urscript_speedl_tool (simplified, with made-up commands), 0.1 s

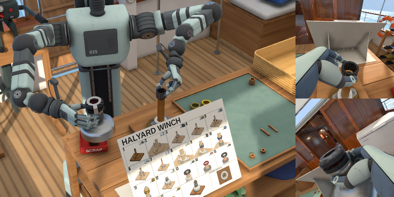R -175 885 1150, 97 7 24, 24 0 -97, 44, tips 13 11 104, 17 67 105, 2 68 105, -11 69 102. L 54 967 1385, -64 60 -48, -60 0 80, 21, tips 13 -17 104, 12 -62 105, 6 -38 53, -8 -36 47. Base. Camera 1172, 0 59 81, 100 0 0

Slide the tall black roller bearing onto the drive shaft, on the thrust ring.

right: speedl(in_tool([0.003, -0.003, 0.004, 0.00, 0.00, 0.00]), a=5)
right: rq_move(163)
right: set_thumb([0.000, 0.000, 0.000])
right: set_index([0.000, 0.000, 0.000])
right: set_middle([0.000, 0.000, 0.000])
right: set_ring([0.000, 0.000, 0.000])
left: speedl(in_tool([-0.071, 0.000, 0.049, 0.00, 0.00, 0.00]), a=5)
left: rq_move(236)
left: set_thumb([0.001, 0.015, 0.005])
left: set_index([-0.004, -0.011, 0.005])
left: set_middle([0.000, 0.000, 0.000])
left: set_ring([0.000, 0.000, 0.000])
set_base([0.000, 0.000, 0.00])
